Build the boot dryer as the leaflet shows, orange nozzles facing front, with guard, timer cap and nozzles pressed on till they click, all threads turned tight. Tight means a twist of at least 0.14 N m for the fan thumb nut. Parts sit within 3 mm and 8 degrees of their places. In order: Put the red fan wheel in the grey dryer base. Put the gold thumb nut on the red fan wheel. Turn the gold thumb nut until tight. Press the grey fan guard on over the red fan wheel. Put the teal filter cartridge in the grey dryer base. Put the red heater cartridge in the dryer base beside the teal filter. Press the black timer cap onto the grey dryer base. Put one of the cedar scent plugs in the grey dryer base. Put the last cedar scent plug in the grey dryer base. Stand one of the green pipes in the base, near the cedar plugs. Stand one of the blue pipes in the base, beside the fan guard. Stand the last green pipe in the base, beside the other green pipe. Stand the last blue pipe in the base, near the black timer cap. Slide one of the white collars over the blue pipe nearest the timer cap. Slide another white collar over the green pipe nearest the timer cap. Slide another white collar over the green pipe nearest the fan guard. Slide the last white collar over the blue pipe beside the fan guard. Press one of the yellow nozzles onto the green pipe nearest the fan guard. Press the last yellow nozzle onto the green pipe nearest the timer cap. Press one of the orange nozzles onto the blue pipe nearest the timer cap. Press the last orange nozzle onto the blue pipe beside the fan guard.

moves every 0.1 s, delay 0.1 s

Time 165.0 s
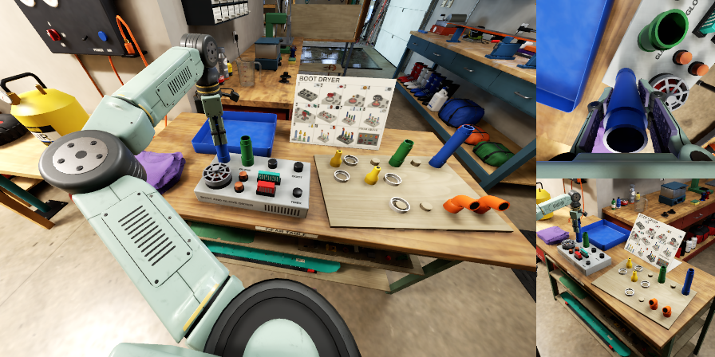C546 R457586386499600500532500405039e436548301

R500502500499500499517
R500500500
hold
R500498500500500500500
R500492500
R500484500
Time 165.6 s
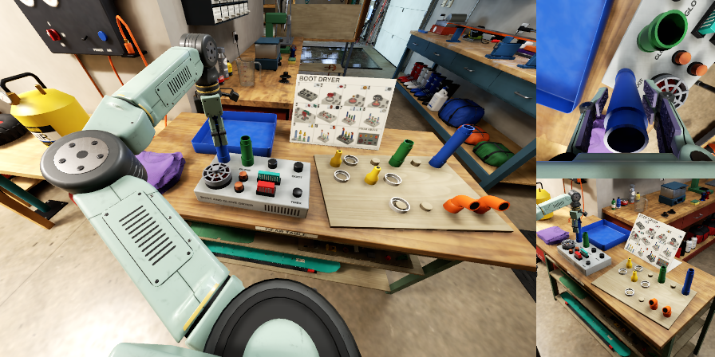C546 R457586386500600500532500405056e436547301

R500471500
R500459500
R502450499
R505449498
R516456495
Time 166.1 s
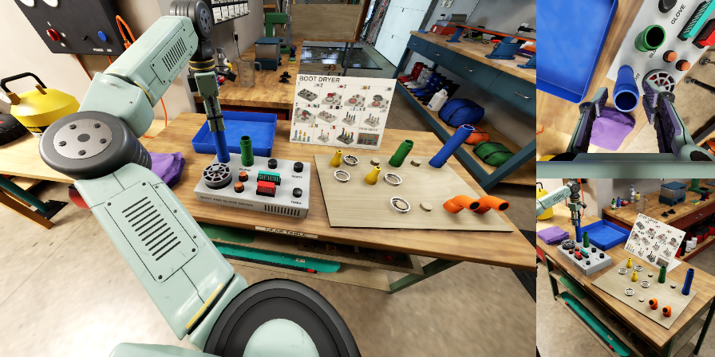C546 R457567386500600500532500405056e443538303

R527467491
R539486487500501501500
R546501484500502500500
R550510483500502500500
R550514482499502500500
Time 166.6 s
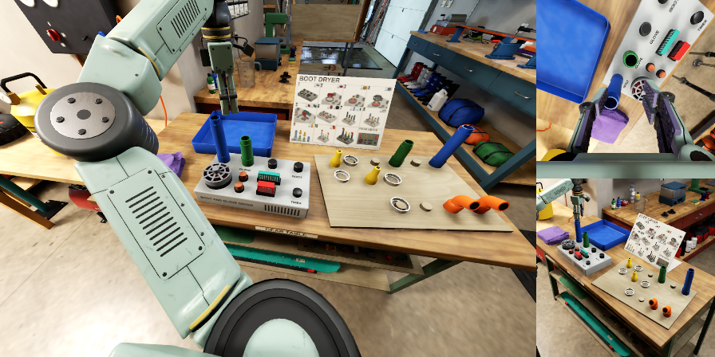C546 R475557380500600500531500405056e446532302

R550516482499502499500e501499500
R550517483500502499500
R550516482500502499500
R552516482500503499500
R552516482500503499500e510507515
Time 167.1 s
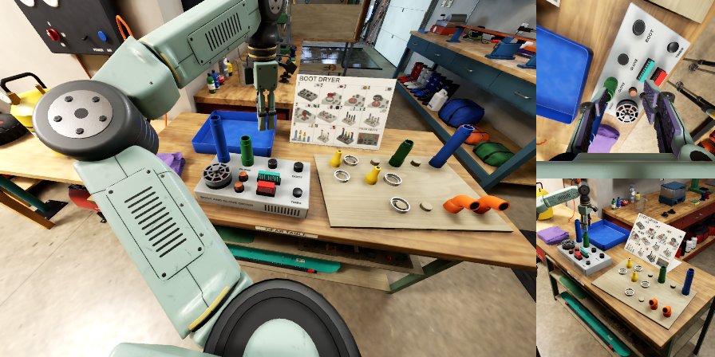C546 R504565370500600500527500404056e448532304

R551516482e511513520
R549515483499502499500
R550516483499503500500
R551516483500503500500
R551516482500503499500e523508521
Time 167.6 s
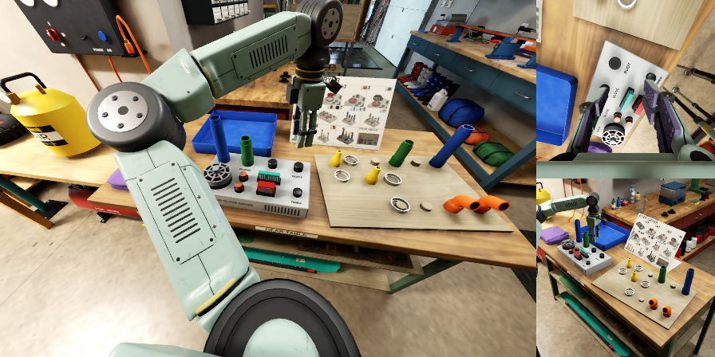C546 R528573361499600500522500403056e457535313

R550515482500502499500e525515524
R551515482500502499500e529512523
R550515483500502499500
R550515483500503499500
R549516483
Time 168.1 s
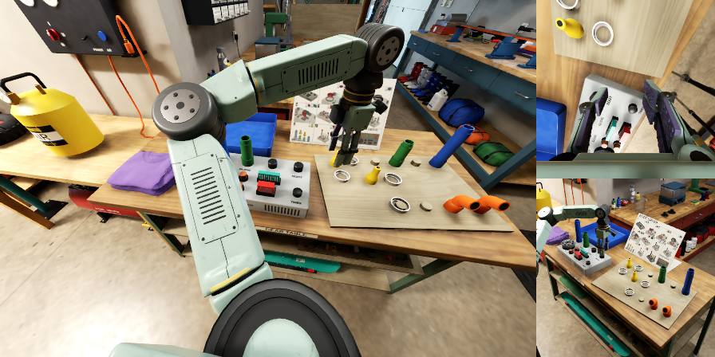C546 R557582351500600500518500402056e473539324

R550515483500502500500
R547514483e538506513
R541512485500501499500e535514514
R529510490e525515511
R518506494e516509506
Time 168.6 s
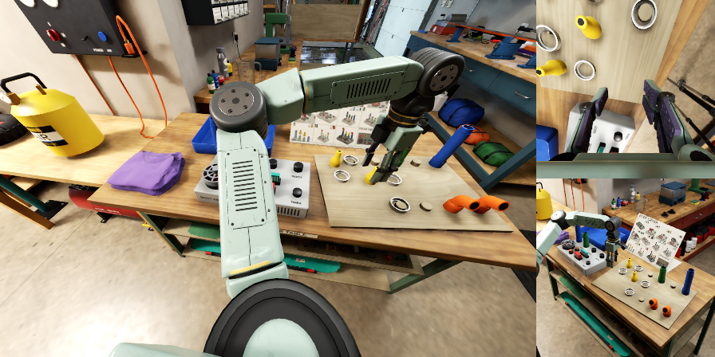C546 R578588344500600500516500401056e491543331

R509502497
hold
hold
hold
B502498500
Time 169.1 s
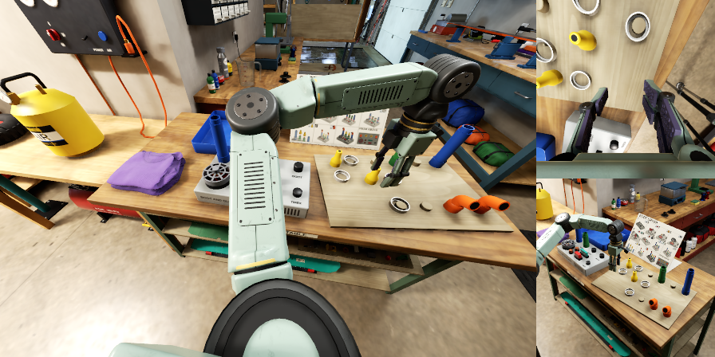C546 R582589343500600500516500401056e493544331

B509493500
B518486500
B528479500
B537473500
B544467501
